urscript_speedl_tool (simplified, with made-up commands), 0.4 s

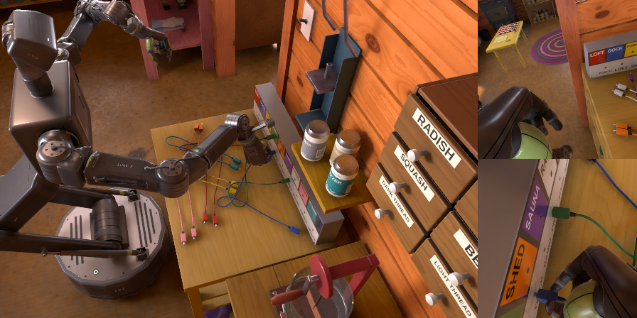R 120 1072 879, 43 68 58, 18 57 -80, 2, tips 14 35 124, 16 58 125, 7 45 62, -10 43 56, -22 42 51. L -273 879 1167, 18 93 -32, -87 0 -50, 12, tips 15 -27 125, 15 -65 125, 6 -44 74, -10 -40 66, -21 -39 59. Base. Camera 1125, 1 78 62, 100 -1 0

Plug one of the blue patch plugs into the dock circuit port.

right: speedl(in_tool([0.013, -0.008, 0.011, -0.01, 0.00, 0.01]), a=5)
right: rq_move(255)
right: set_thumb([0.000, 0.000, 0.000])
right: set_index([0.002, -0.004, -0.005])
right: set_middle([0.000, 0.000, 0.000])
right: set_ring([0.000, 0.000, 0.000])
right: set_little([0.000, 0.000, 0.000])
left: speedl(in_tool([0.000, 0.001, 0.000, 0.00, 0.00, 0.00]), a=5)
left: rq_move(223)
left: set_thumb([0.000, 0.000, 0.000])
left: set_index([0.000, 0.000, 0.000])
left: set_middle([0.000, 0.000, 0.000])
left: set_ring([0.000, 0.000, 0.000])
left: set_little([0.000, 0.000, 0.000])
set_base([0.000, 0.000, 0.000])
